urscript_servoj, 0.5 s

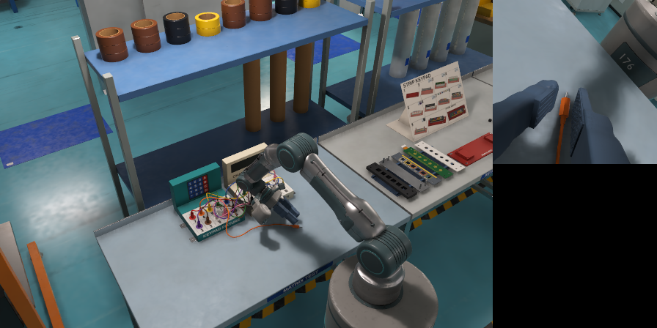R joints -7 59 84 -17 92 -27, 470 -17 41, -75 -38 -55, -57 79 22, 22. Torso joints 204. Base. Camera -483 817 1347, 65 -42 -63, -57 -82 -3
servoj([-0.1221, 1.0306, 1.4640, -0.2901, 1.6052, -0.4740])
rq_move(194)
set_torso([0.204])
set_base([0.000, 0.000, 0.0000])

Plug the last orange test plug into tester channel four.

servoj([-0.1493, 1.0457, 1.5185, -0.3396, 1.5296, -0.4851])
rq_move(202)
